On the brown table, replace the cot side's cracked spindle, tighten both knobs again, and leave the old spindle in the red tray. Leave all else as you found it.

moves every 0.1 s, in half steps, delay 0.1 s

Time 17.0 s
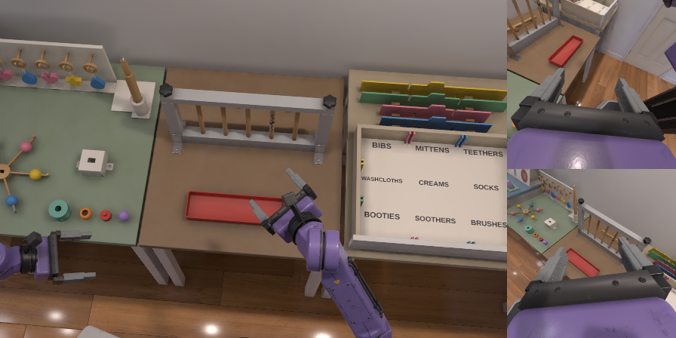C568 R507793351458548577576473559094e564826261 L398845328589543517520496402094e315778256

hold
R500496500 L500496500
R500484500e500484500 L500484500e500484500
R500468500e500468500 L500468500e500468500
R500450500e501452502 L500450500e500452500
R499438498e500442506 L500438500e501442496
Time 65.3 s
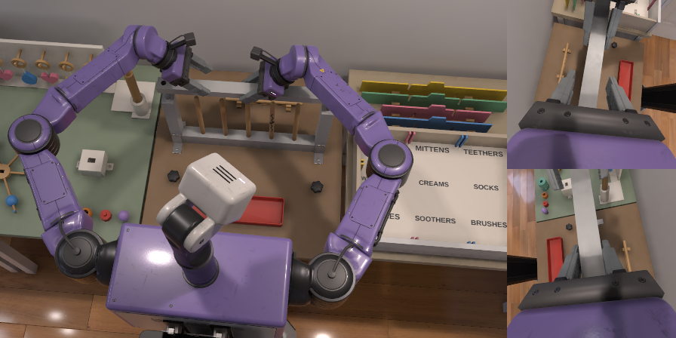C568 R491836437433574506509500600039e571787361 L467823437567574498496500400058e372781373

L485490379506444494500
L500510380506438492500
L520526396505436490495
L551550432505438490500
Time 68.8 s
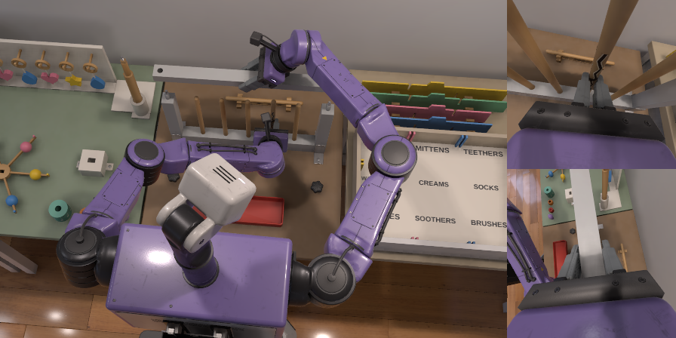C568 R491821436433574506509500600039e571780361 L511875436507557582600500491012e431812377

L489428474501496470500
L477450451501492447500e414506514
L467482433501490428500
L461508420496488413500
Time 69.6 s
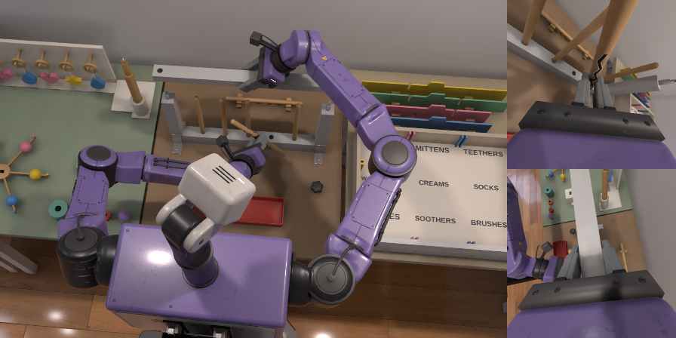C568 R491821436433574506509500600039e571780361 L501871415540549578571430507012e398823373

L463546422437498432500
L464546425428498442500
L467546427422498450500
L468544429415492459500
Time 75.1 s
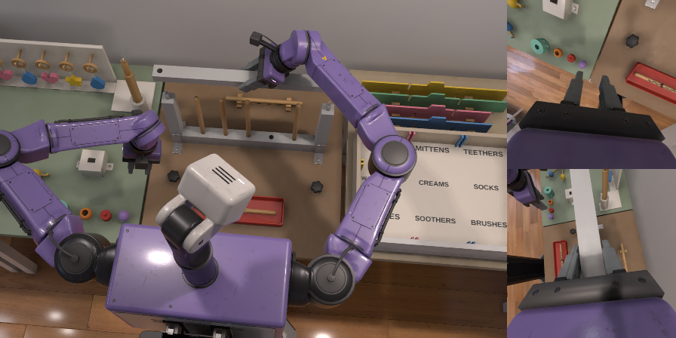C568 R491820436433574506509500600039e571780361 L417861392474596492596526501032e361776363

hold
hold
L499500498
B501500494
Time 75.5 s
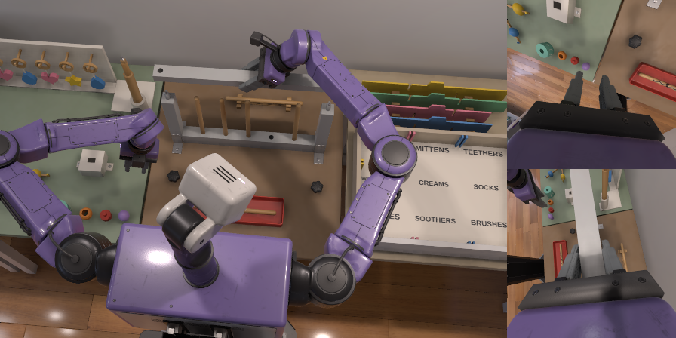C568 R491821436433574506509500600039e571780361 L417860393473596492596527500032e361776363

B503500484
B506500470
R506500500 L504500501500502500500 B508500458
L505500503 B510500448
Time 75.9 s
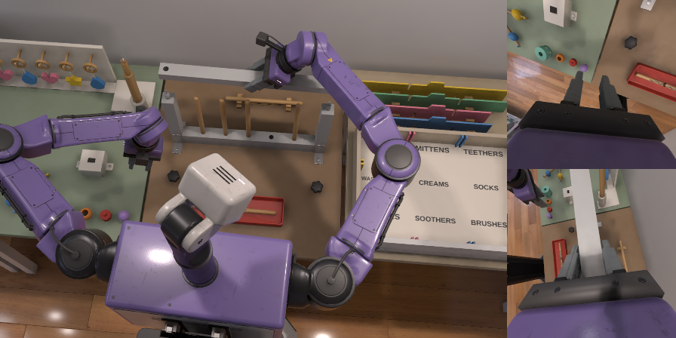C568 R499820436434575510514500599039e576780355 L422860397473596494596527495032e367776373

R506498500 B512499439
L502498499 B514499431
B515499425
B516499421
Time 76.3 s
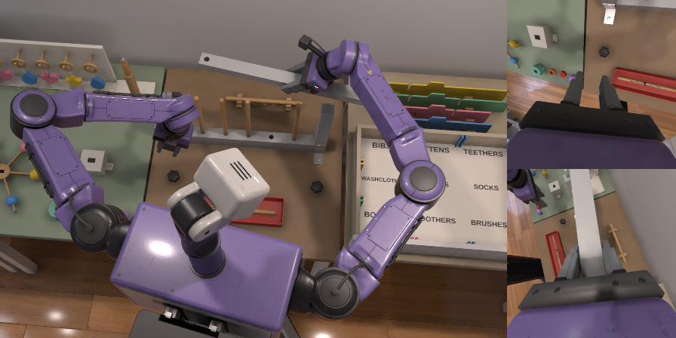C568 R523820435436574520529500596039e585780344 L441861407472596498594527479032e381776390

R503498497 L502500499 B516499418
B516499417
B516499418
B516499421
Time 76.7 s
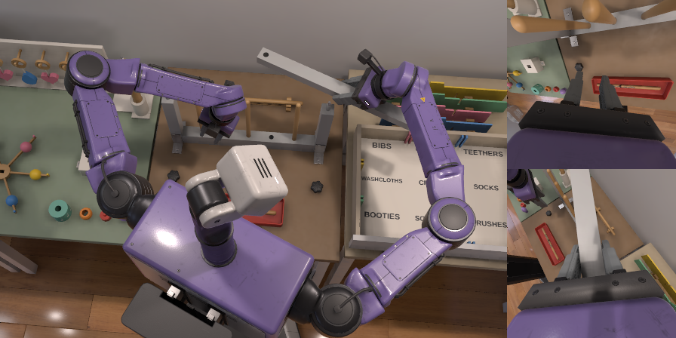C568 R561821423443574535553500585039e599780317 L475861418472596505585527456032e416776420

R497498499 B515499427
B513499434
B511499442
B510499451
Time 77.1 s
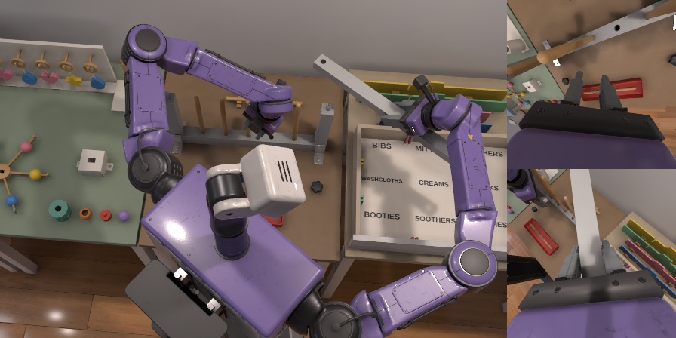C568 R588821408452574546569500572039e603780297 L503861420474596511575527439032e444776433

R496496499 B508500463
L496498499 B505500475
R497498503 B502500487
R495498504
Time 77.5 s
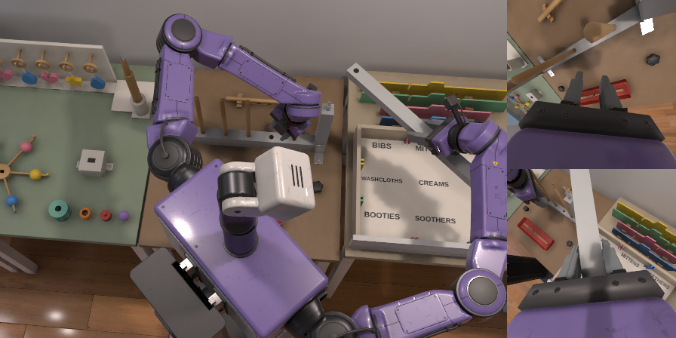C568 R600821398456574551576500565039e604780288 L516861419475596514568527432032e456776437

hold
L498500501
hold
R501498497 L500500500
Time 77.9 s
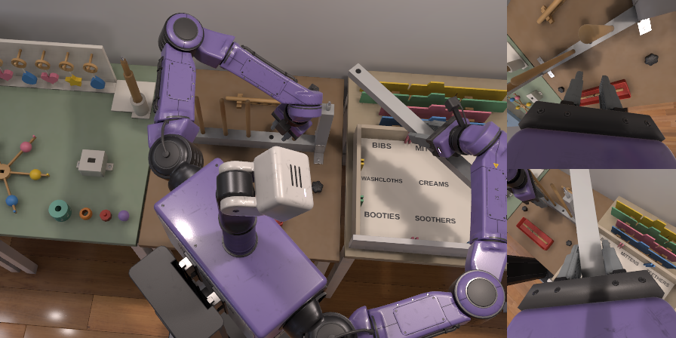C568 R600820398457574551576500565039e604780289 L516860419475596514568527432032e456776437

hold
hold
hold
hold
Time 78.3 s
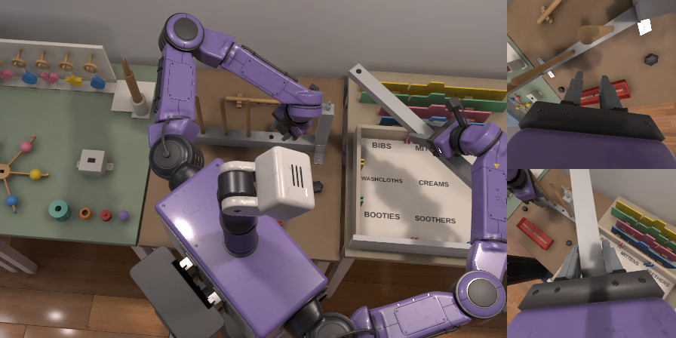C568 R600820398457574551576500565039e604780289 L516860419475596514568527432032e456776437

hold
L487498525496514501500
L472496554493528504500
L455498591487546506500
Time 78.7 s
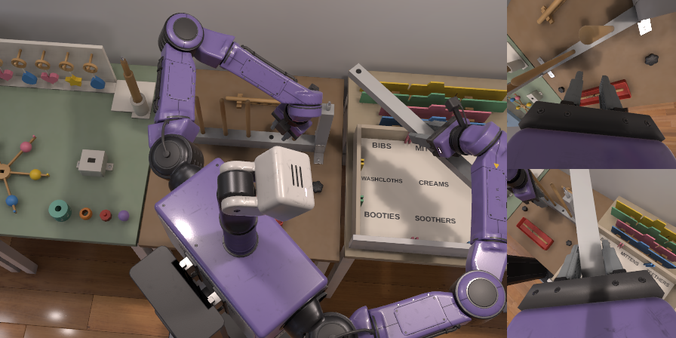C568 R600821398457574551576500565039e604780289 L515860421475596514565527429032e453775437

L444504616480556509500
L445518630475560513500
L452532632471558520500
L466552630470554529500
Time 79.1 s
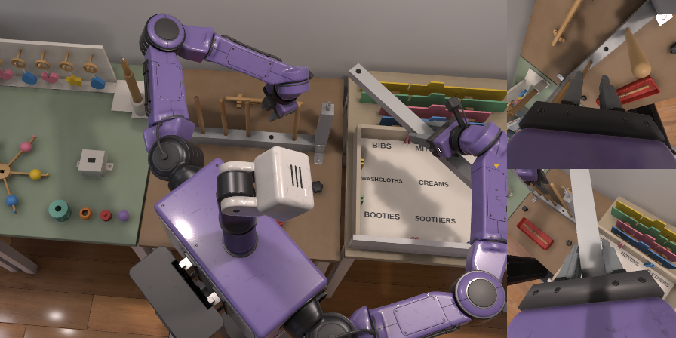C568 R599820398457574551576500565039e604780289 L506862440474596510538520410032e444775436

L477568626470550537500
L489586618474544541500
L495598605478540541507
L501612584482534534500
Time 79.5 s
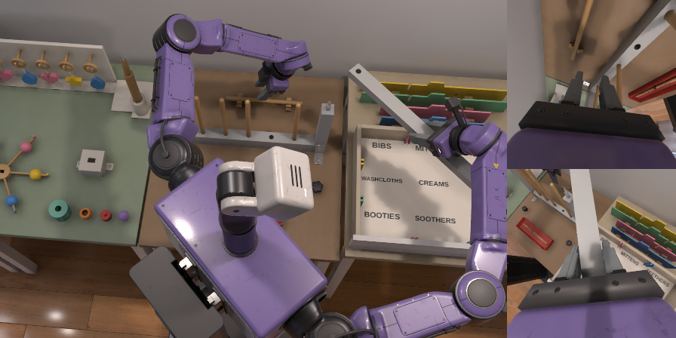C568 R600820398457574551576500565039e604780289 L502874462456590503508508401033e463780437

L504618562487526525500
L503608535492516515503
L503588516
L503560503501504502500
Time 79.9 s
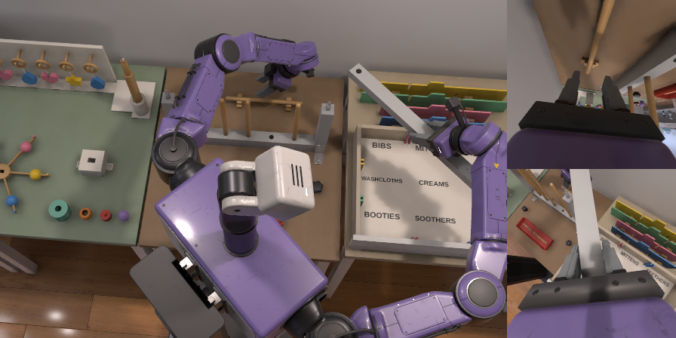C568 R600821398457574551576500565039e604780289 L502892472443582503494499400042e480796433

L502536499
L501518497
hold
hold
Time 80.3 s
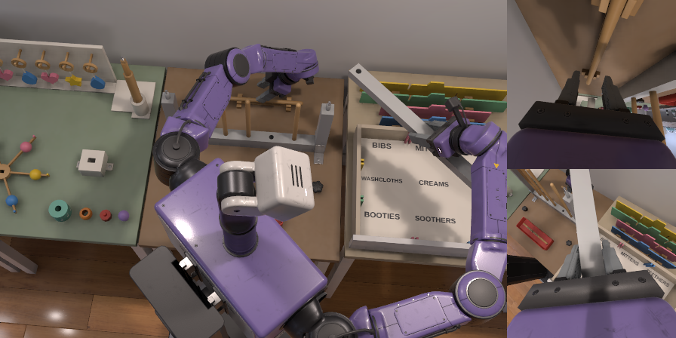C568 R600820398457574551576500565039e604780289 L503899472443582504493500400042e482800432

hold
hold
L513514496500504500496
L525528492500506500494
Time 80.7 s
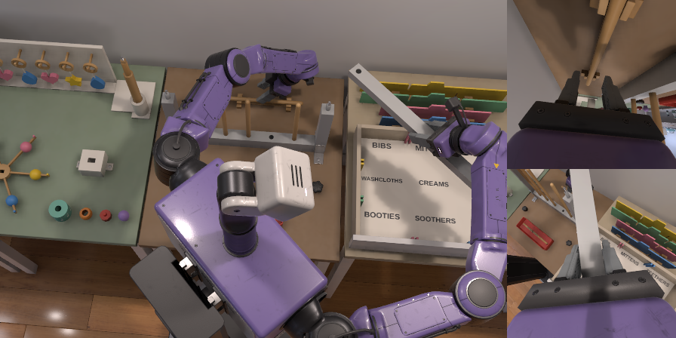C568 R600820398457574551576500565039e604780289 L503899472443582504493500400038e482801431

L525544492
L515548495
L506542498
L500528500
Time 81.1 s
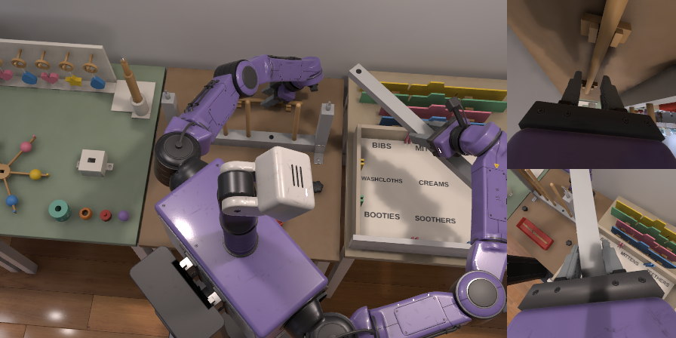C568 R600821398457574551576500565039e604780289 L506907471443582505490500400036e487809427

L498514501
hold
hold
hold
L500500500500500500464
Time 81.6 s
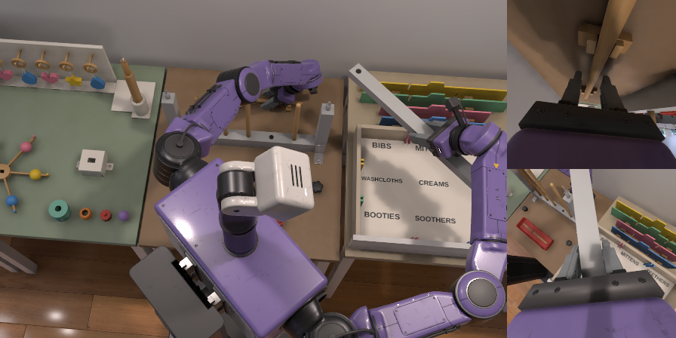C568 R600820398457574551576500565039e604780289 L506909471443582505490500400036e488811426

hold
hold
hold
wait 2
L499486498
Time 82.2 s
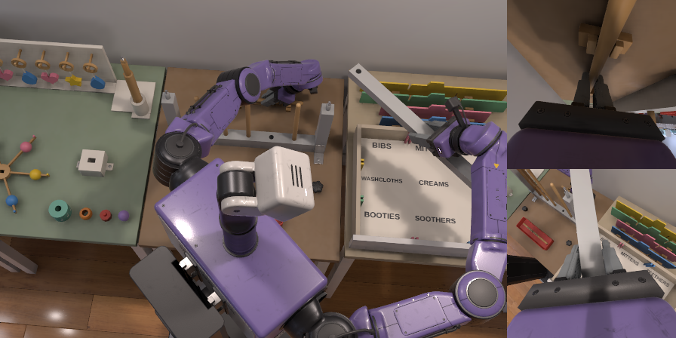C568 R600820398457574551576500565039e604780289 L506909471443582505490500400012e488811425

L499468498
L500436500
L497408499502500499500
L500376494501498497500
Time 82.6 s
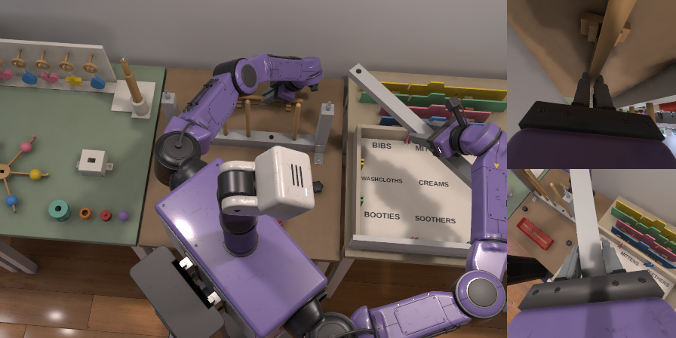C568 R600821398457574551576500565039e604780289 L506900471443582506490500401012e485802430

L498356488503496497500
L497344478507494496500
L498340469511492494500
L498338456516490490500e416388507
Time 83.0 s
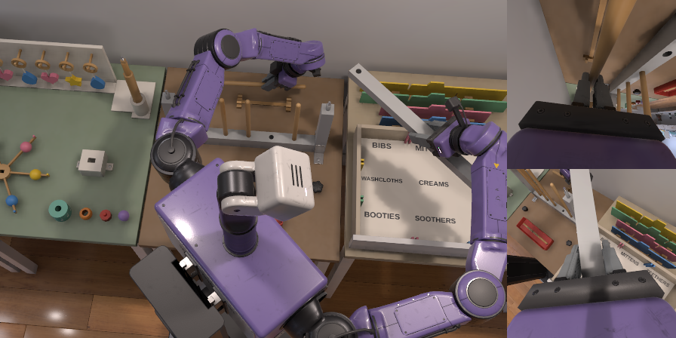C568 R600821398457574551576500565039e604780289 L506875468446584508492505400012e473781436

L501340447519488487500e415402499
L506348435522486484500
L512356424524486484500
L527372411528488482500
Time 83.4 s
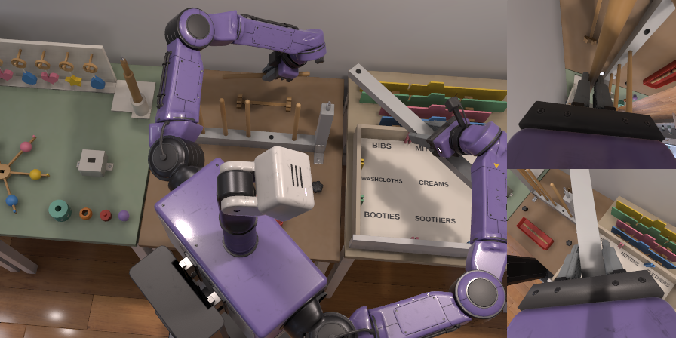C568 R600820398457574551576500565039e604780289 L507849458453587515500517402012e459765435

L543388397531490479500
L561412387532492477500
L572434381532494475500
L572460394525496475500
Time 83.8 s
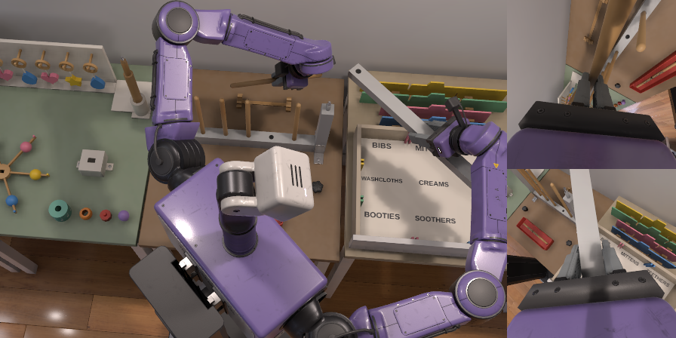C568 R600820398457574551576500565039e604780289 L516833440464588530508535407012e457756432

L564480413520496477500
L543492446511498484500
hold
L508500491
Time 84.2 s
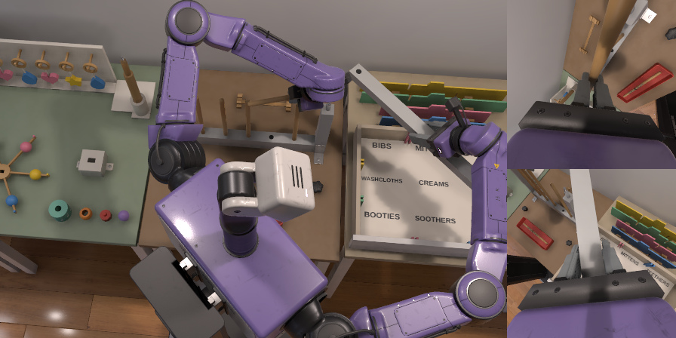C568 R600820398457574551576500565039e604780289 L524830429473589538514542410012e463754430

hold
hold
hold
B499500506
B497500516
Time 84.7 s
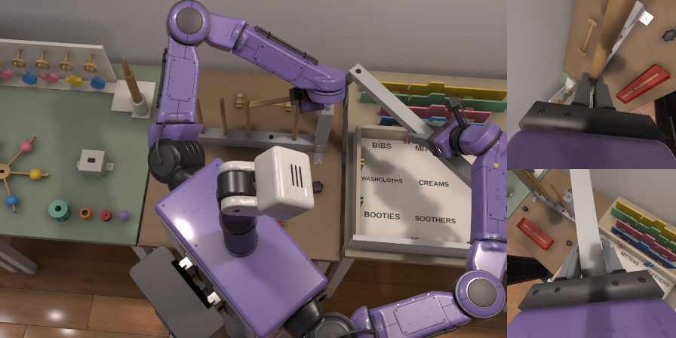C568 R600820398457574551576500565039e604780289 L525830429473589537514542410012e462754430

B494500530
R494496502 L494500502 B492500541
R492496503 B490500552
L494498500 B488499561
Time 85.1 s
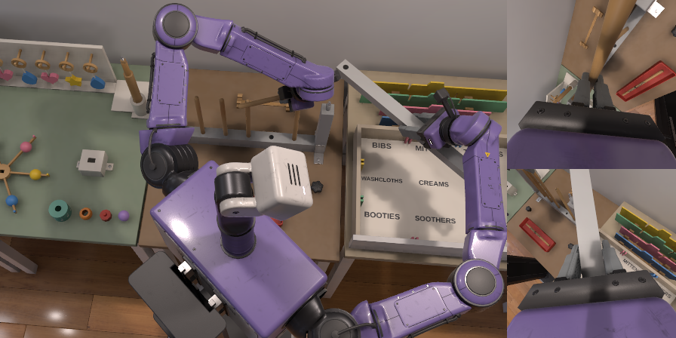C568 R589821407452574547570500572039e602780300 L512830430470589535522542412012e447754426

L496498499 B486499569
R497498499 B485499575
B484499579
B484499582
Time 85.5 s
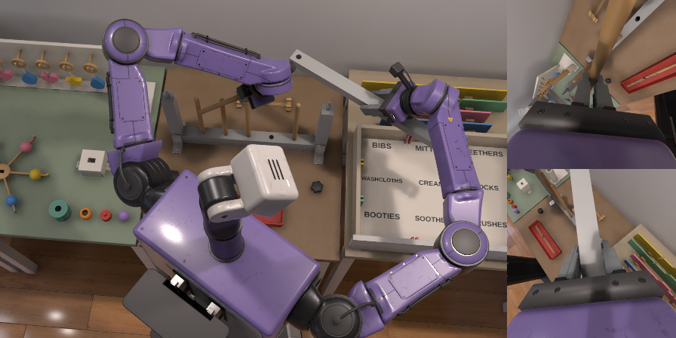C568 R563821423444574536554500584039e597780322 L482830430464589528539542418012e418754412

B484499583
B484499582
B484499579
B485499574
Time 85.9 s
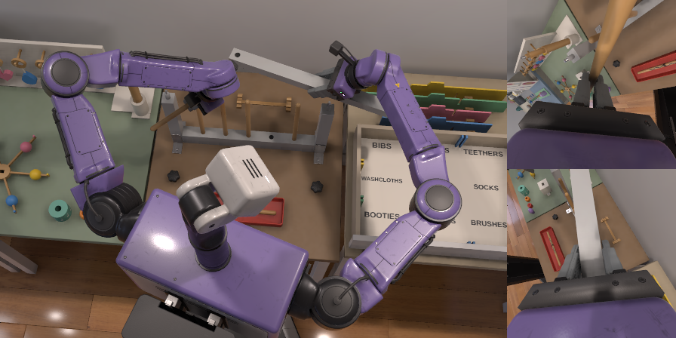C568 R528821434437574522533500594039e585780343 L448830422458589519557542429012e391754389

B486499567
B488499559
B490499549
B493499538
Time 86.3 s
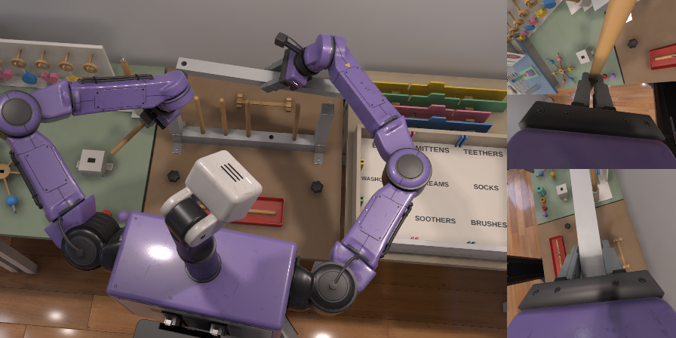C568 R500820436434575510515500599039e574780358 L423830410456589511569542441012e374754369

R504498501 L504500501 B495500526
B497500514
R506498500
L504498501
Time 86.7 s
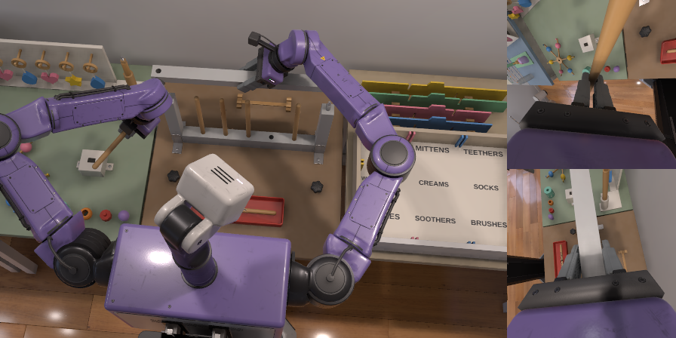C568 R490820436434575506508500600039e570780361 L415830405455589508573542446012e370754362

hold
hold
hold
R499498498
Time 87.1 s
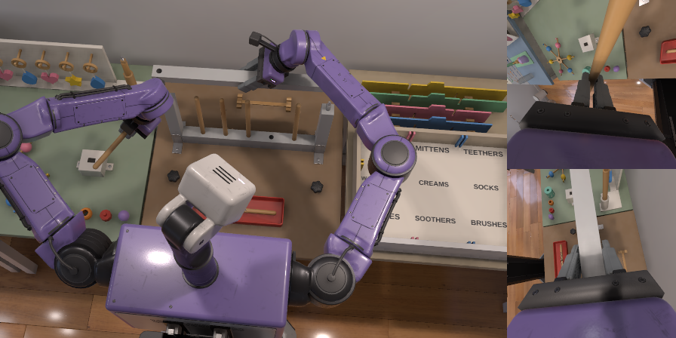C568 R491820436433574506508500600039e570780361 L416830405455589508573542446012e371754363

L499500498
hold
hold
hold
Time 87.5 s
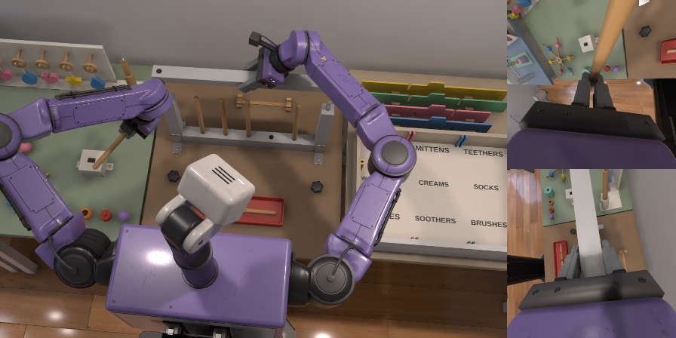C568 R491820436433574506508500600039e570780361 L416830405455589508573542446012e371754363

L525504500507498496500
L555512501516498492500
L598524503527496487500
L628536505535496480500
L644546507540494474500
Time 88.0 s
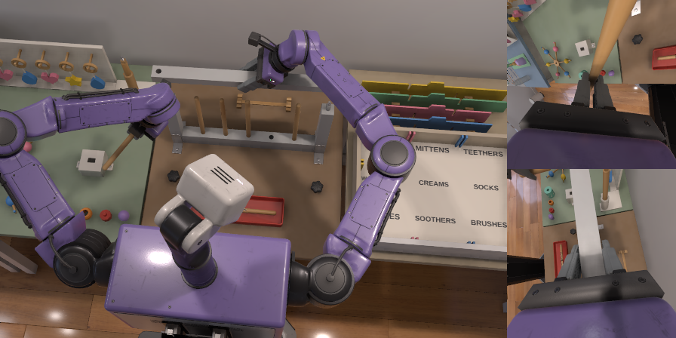C568 R490820436434574506508500600039e570780361 L423832405458589514575543450012e374755366

L649552509543494471500
L647556512544494468500
L649558515543494464500
L651560517542494463500
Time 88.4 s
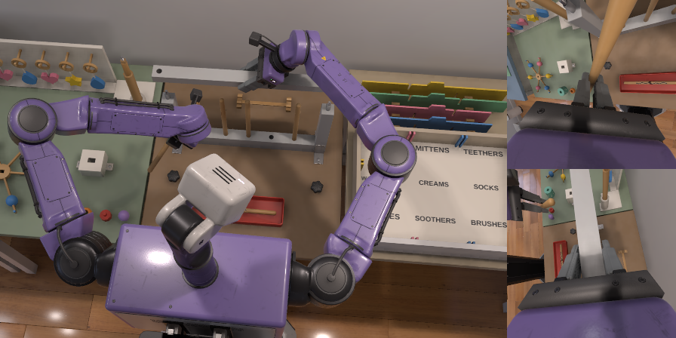C568 R491820436433574506508500600039e570780361 L451841407472588537584541465012e391763377

L652560519544494460500
L652560521544492460500
L649558524543492458500
L648558526542492456500
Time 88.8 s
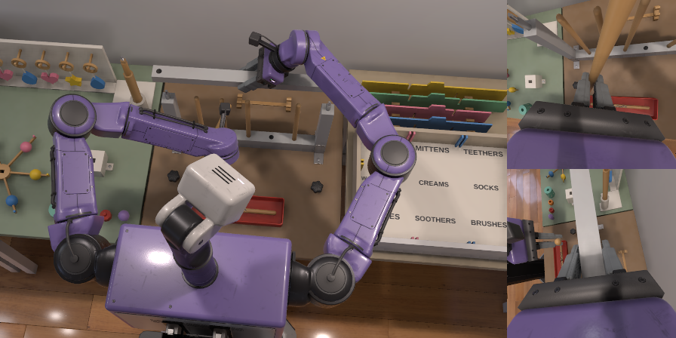C568 R491820436433574506508500600039e570780361 L476852410488581557593529478012e409774383

L646558531544492456500
L641556541543492458500
L630552553540492461500
L597538569528496471500
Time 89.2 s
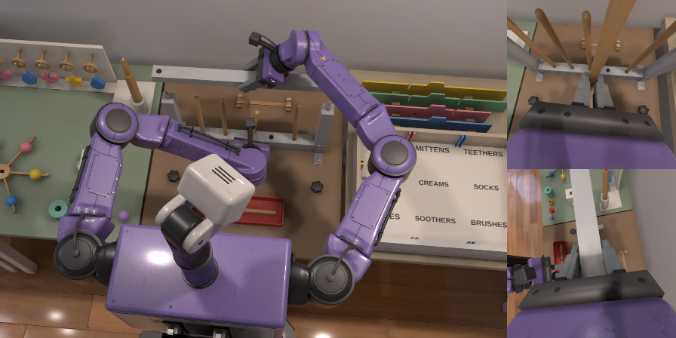C568 R491820436433574506508500600039e570780361 L501862416503566575599509488012e428788382

L558526578518498484500
L525514580
L508508575503500497500
L503504560
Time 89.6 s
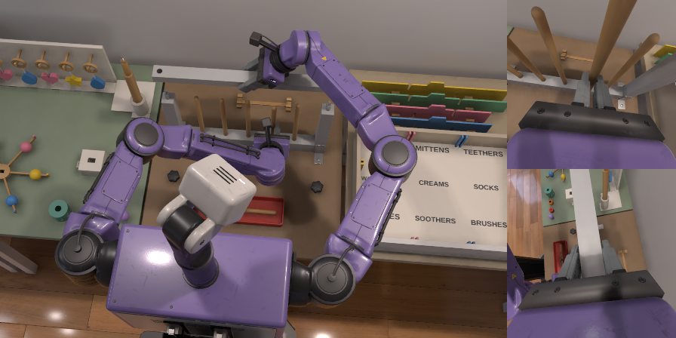C568 R491820436433574506508500600039e570780361 L512866429507558581600500491012e433796380

L501502542
L499502523
hold
hold
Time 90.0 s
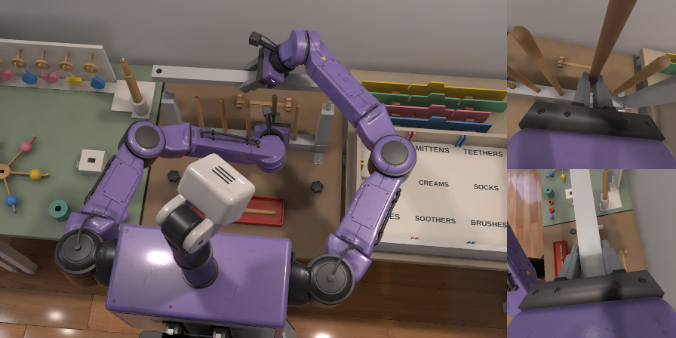C568 R491820436433574506508500600039e570780361 L512867436508558581600500490012e433798380

hold
hold
hold
L499504498
L499512498
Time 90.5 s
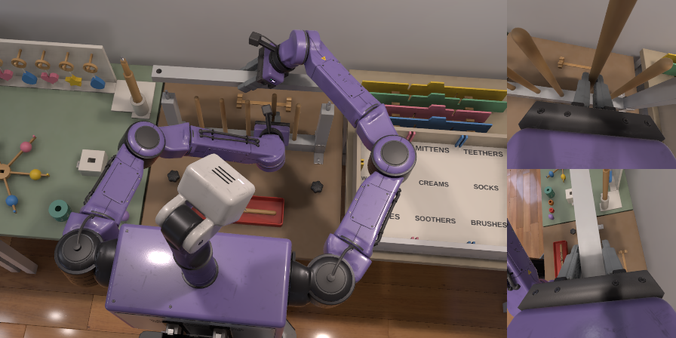C568 R491820436433574506508500600039e570780361 L512867436508558581600500491012e433798380

L497526499
L498540501
L497550499500500500500
L500554500
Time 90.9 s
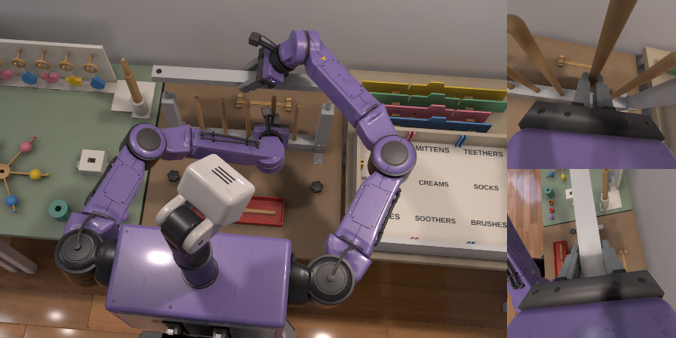C568 R491820436433574506508500600039e570780361 L511872436507558581600500491012e434801379

L500546500
L499534498
L501518497
hold
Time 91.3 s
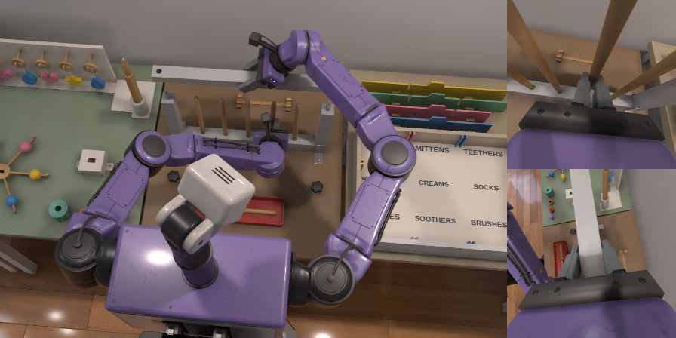C568 R490820436433574506508500600039e570780361 L511878436507557582600500491012e436805377

L501516502
hold
hold
L501502502500500500500
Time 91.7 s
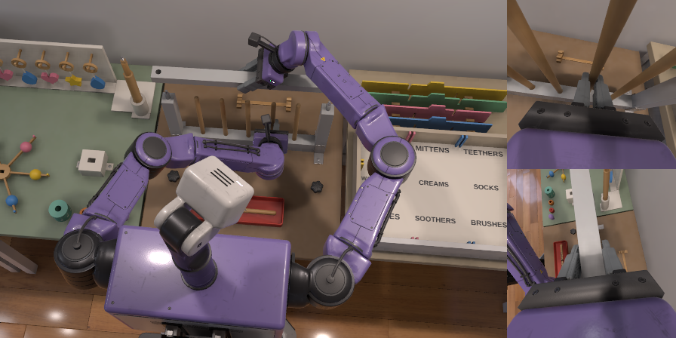C568 R490820436433574506508500600039e570780361 L511878436507556582600500491012e436805377

hold
hold
hold
L501502502
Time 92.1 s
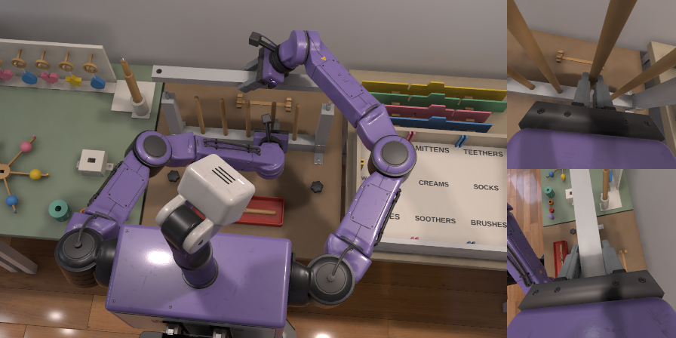C568 R491820436433574506508500600039e570780361 L511878436507556582600501491012e436805377

L500500500500500500500
hold
hold
hold
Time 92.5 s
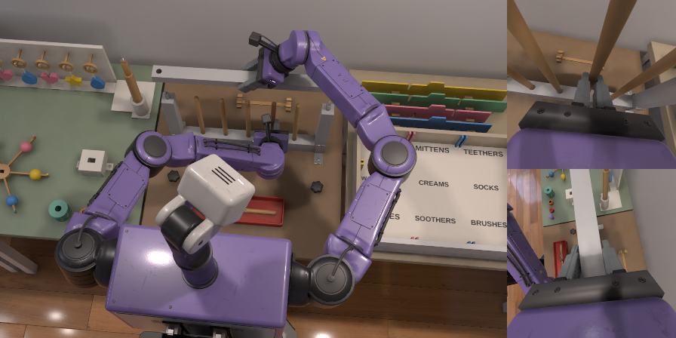C568 R491820436433574506508500600039e570780361 L511878436507557582600501491012e436805377

hold
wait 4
L500500500500500500526
hold
hold
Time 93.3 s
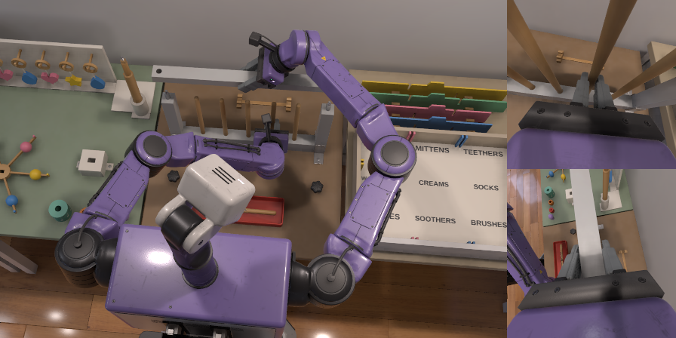C568 R491820436433574506508500600039e570780361 L511878436507557582600501491039e436805377

L499498498
R499500498 L499500498
R499510498 L498508494497500499500
R502524499 L499514490
R502546499 L499512479
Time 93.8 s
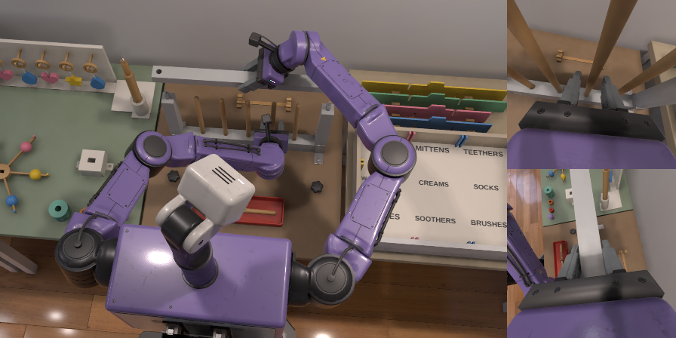C568 R491822436433574506508500600039e570781361 L511879435507557582600500491038e436805377

R504562501 L498506469
R504574501 L496502457
R504576501 L494500451
R502570499 L494500445
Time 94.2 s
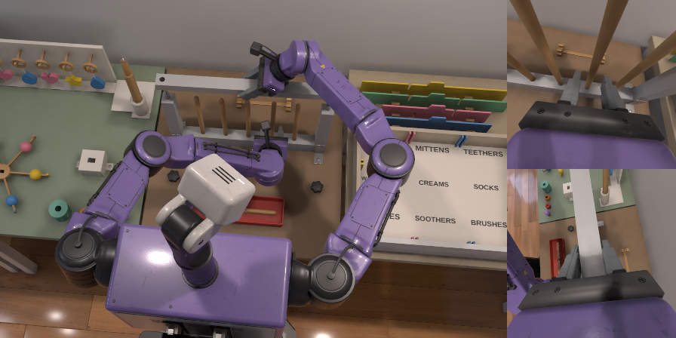C568 R491834436433574506508500600039e571787361 L511880429507557582600500491038e435804378

R499562498 L495500442
R499552498 L495500442
R502548499 L496500444
R502542499 L496500451
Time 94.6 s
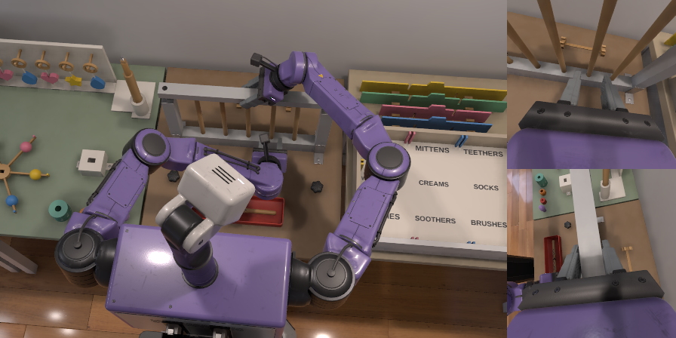C568 R491844436433574506508500600039e570791361 L510880419508557582600500491038e435803378

R502538499 L495500461
R499528498 L497498473
R499522498 L499498484
hold
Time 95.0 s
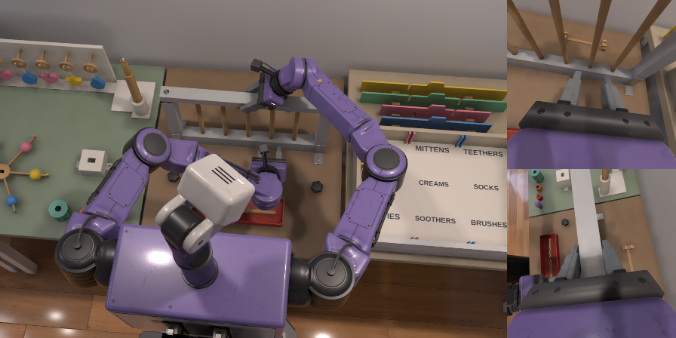C568 R491850437434575506508500600039e569794361 L509880414507557581600500491038e436802378

L501500496
R499504498
hold
hold
R500498500
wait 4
